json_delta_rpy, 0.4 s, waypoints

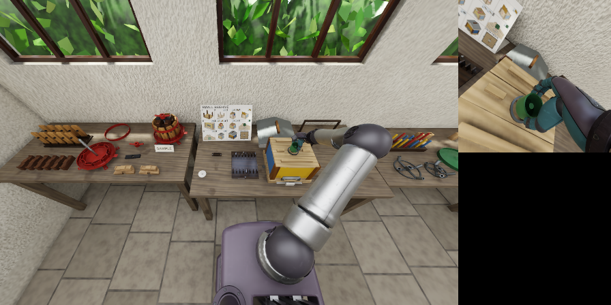R 655 -277 1012, 1 -2 -100, 100 -1 1, 51, tips 14 12 124, 24 79 125, 6 79 125, -10 43 56, -22 41 51. Base. Head 0 52. Camera 18 152 1760, 61 0 -79, 0 -100 0

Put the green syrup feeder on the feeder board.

{"arm": {"position": {"x": 1.7, "y": 2.4, "z": -20.5}, "rotation": {"roll": -1.9, "pitch": -0.6, "yaw": 0.1}, "grip": 0.38, "thumb": {"thumb_x": 0.6, "thumb_y": 14.0, "thumb_z": -1.7}, "index": {"index_x": -0.9, "index_y": -7.5, "index_z": -0.6}, "middle": {"middle_x": 0.0, "middle_y": -6.3, "middle_z": -1.1}, "ring": {"ring_x": -0.1, "ring_y": 0.3, "ring_z": -0.2}, "little": {"little_x": 0.7, "little_y": -0.7, "little_z": 0.6}}, "base": {"forward": 0.1, "left": 0.0, "turn_left": 0.0}}
